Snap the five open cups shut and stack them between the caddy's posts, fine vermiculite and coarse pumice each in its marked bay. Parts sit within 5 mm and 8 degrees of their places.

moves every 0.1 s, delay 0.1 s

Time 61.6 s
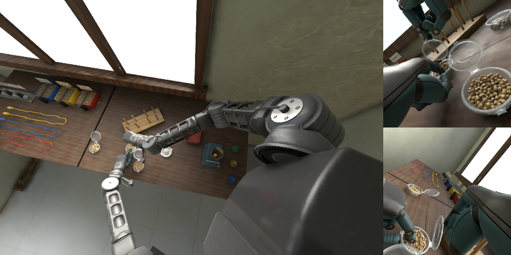C568 R413696308462591517417458537000t521544580i517547624m506544574r490540566e532632320 L407717284497597525510525404000t533422595i529389621m506460564r490462559e456634187

R496503491
R497503496 L501502498
R499503498 L501494498i499505501
L500486497
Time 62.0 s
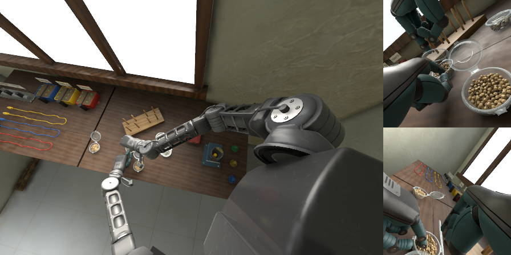C568 R410697303462591517417458537000t521544580i517547624m506544574r490540566e530633316 L407717284497597525510525404000t533422595i529389621m506460564r490462559e456634187

L499478494
L498474490i500498499
R499503499 L496475483i501496499
R499506496 L495479476
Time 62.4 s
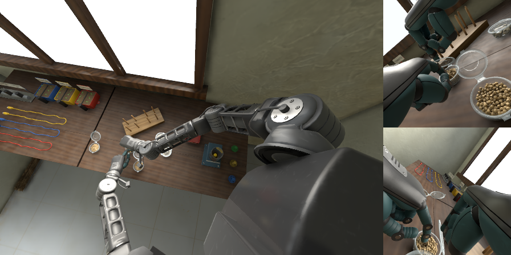C568 R410697303462591517417458537000t521544580i517547624m506544574r490540566e530634316 L406709282497597524510524404000t533422595i528394622m506460564r490462559e455634179

R499511493 L493482472
R498515492 L494485473e495496471
R498518494 L495490479
R499519496 L496495486
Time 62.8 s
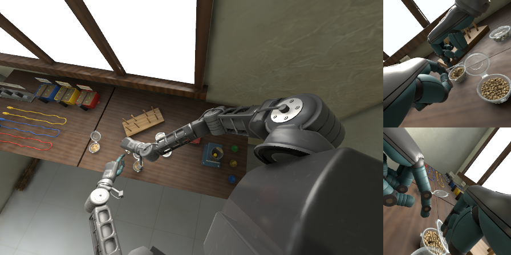C568 R410701301462591517417458537000t521544580i517547624m506544574r490540566e528635313 L404701271497597524510524403000t533422595i529390621m506460564r490462559e453634166

R500517498 L499498494
R500514499499500500500
R501515500 L500500500
R503518500
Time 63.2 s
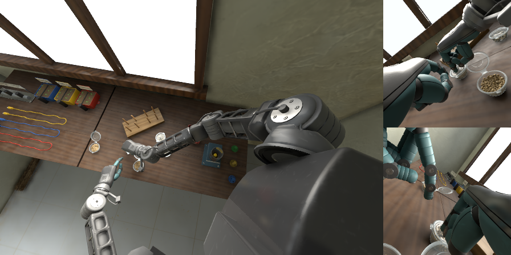C568 R409707300461590517417457536000t521544580i517547624m506544574r490540566e526636309 L403699268497597524510524404000t533422595i529390621m506460564r490462559e453633162

R504517499i500502501
R505516500
R505509501500500498500e498499502
R504501502e501498507
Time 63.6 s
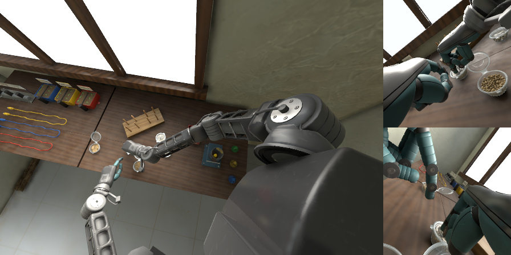C568 R408707299460590517418456536000t521544580i517548624m506544574r490540566e526636308 L403700268497597524510524404000t533422595i529390621m506460564r490462559e453633162

R503487504e504497512
R502474505e507496516
R501469505i500499500e507494516
R501474504e505495513
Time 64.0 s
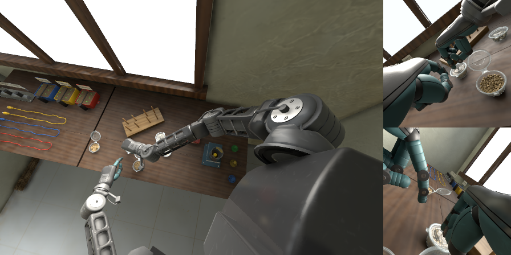C568 R410702300461591517417458537000t521544580i517549625m506544574r490540566e528635313 L403699268497597524510524403000t533422595i529390621m506460564r490462559e453633162

R500485501
hold
R500500500
hold
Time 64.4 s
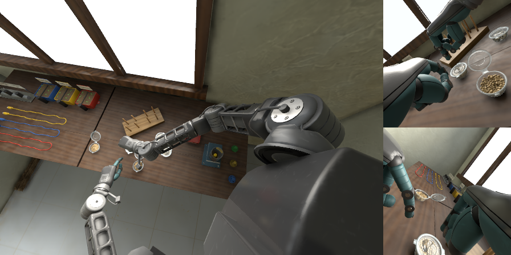C568 R410695301461591517417458536000t521544580i518547624m506544574r490540566e529633316 L403699268497597524510524403000t533422595i529390621m506460564r490462559e453633162

R501500501 L501500499
R504499502499498496500 L505501496500501500500
R508498503499496492500 L511501491
R511497505498494489500 L517501488500502500500
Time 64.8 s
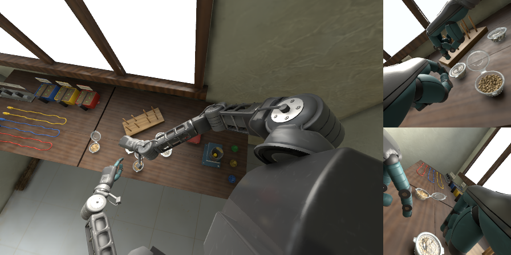C568 R411695302464592515415461535000t521544580i518547624m506544574r490540566e530633318 L404700266497597524509524403000t533422595i529390621m506460564r490462559e453633161

R513497506497492487500 L520501486500502500500
R513496507497491486500 L520502485500502499500
R513496507497491486500 L520501486500503499500
R513496506496491487500 L520501486500503500500
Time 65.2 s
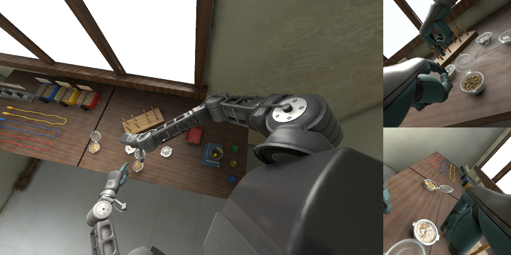C568 R417694304480598509406479527000t521544580i518547624m506544574r490540566e530628326 L412700261498597524507524403000t533422595i529390621m506460564r490462559e456634153

R513496506495492487500 L520501486500502500500
R512497505495493488500 L519502487500502500500
R510497504496494491500e496484514 L514501489
R506498502498496495500e497490509 L508500494
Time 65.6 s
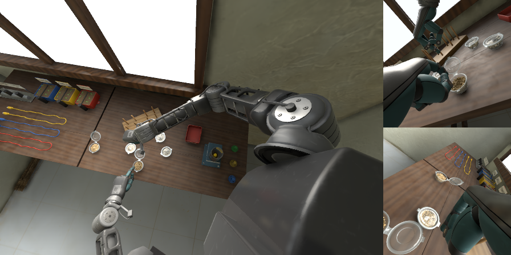C568 R423692306497600502401497517000t521544580i518547624m506544574r490540566e530621334 L420700255499597524503524403000t533422595i529390621m506460564r490462559e460633146

hold
R500501499499500499500
hold
hold
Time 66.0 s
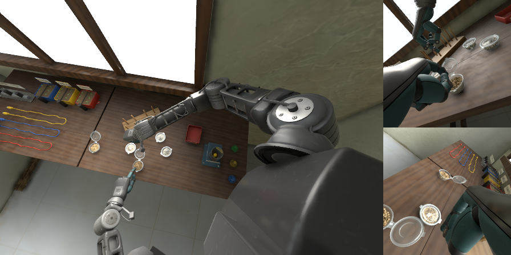C568 R424692307500600500401500515000t521544580i518547624m506544574r490540566e529618336 L422700254499597524503524403000t533422595i529390621m506460564r490462559e461633144

R504507499 L498509502500501499500
R508514498 L497518503
R509519497 L497523505
R506518497 L499524506
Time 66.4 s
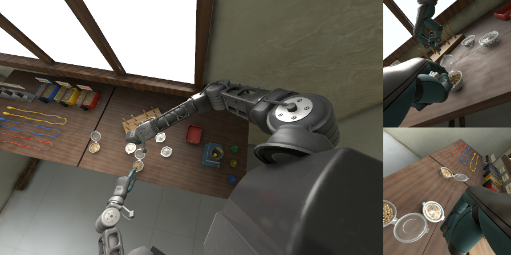C568 R426695306500600500401500515000t521544580i518547624m506544574r490540566e530619336 L421705255500597524503524403000t533422595i529390621m506460564r490462559e460634146

R502516497 L499521506
R500513498 L499517505
R500510498 L500514503
R500508498 L500512503
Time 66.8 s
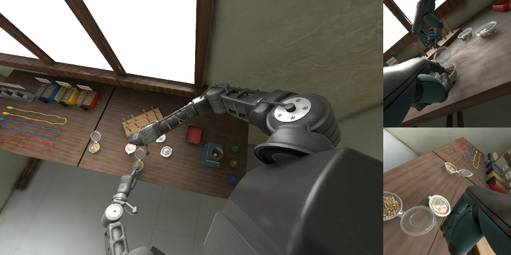C568 R427702305500600500401500515000t521544580i518547624m506544574r490540566e530622333 L420713257500597524503524403000t533422595i529390621m506460564r490462559e461636152

R500507499 L501510503
R500506499 L500509503
R500500496 L500506501
R500494492 L501504500500500500500
